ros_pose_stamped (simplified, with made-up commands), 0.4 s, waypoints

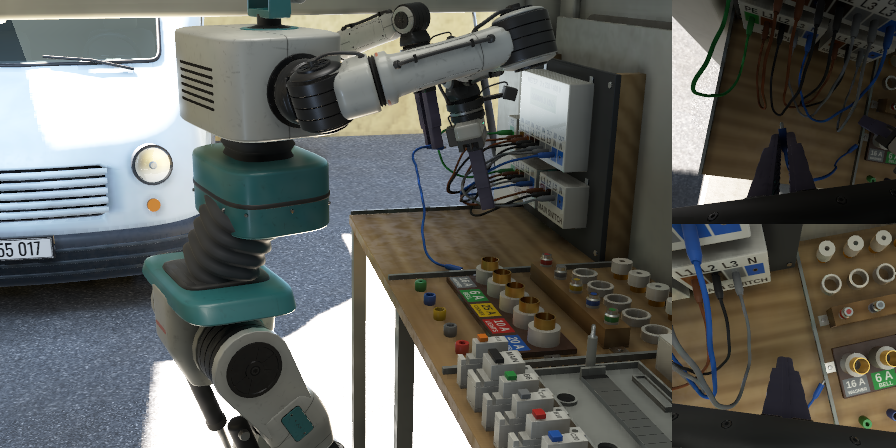R 456 -129 114, 19 -16 -97, -64 -76 0, 0. L 467 69 196, 12 -18 -98, 1 -98 18, 10. Base. Camera -511 -1349 540, 44 85 -29, 88 -47 -1
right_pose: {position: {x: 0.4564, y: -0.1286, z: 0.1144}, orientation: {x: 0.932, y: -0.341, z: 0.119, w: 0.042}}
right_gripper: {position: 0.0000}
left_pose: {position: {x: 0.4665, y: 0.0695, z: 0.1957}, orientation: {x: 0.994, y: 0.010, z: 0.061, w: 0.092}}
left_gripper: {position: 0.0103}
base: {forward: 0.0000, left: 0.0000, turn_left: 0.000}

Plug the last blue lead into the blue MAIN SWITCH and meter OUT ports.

right_pose: {position: {x: 0.4441, y: -0.1319, z: 0.1045}, orientation: {x: 0.920, y: -0.370, z: 0.117, w: 0.047}}
right_gripper: {position: 0.0180}
left_pose: {position: {x: 0.4668, y: 0.0691, z: 0.1954}, orientation: {x: 0.994, y: 0.011, z: 0.060, w: 0.091}}
left_gripper: {position: 0.0004}
base: {forward: 0.0001, left: -0.0001, turn_left: 0.000}
